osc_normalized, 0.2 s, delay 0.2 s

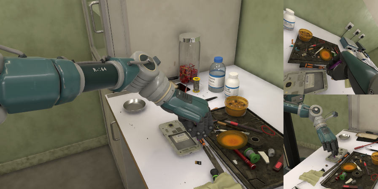R 660 -338 56, 15 -3 -99, 85 -51 14, 0, tips 16 41 124, 24 56 127, 6 54 125, -10 41 62, -21 40 56. Camera 398 -757 447, 26 83 -49, 94 -33 -8

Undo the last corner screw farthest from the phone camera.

[-0.005, -0.004, 0.000, 0.004, -0.003, 0.320, 0.99, 0.000, 0.000, 0.000, 0.000, 0.000, 0.000, 0.000, 0.000, 0.000, 0.000, 0.000, 0.000, 0.000, 0.000, 0.000]
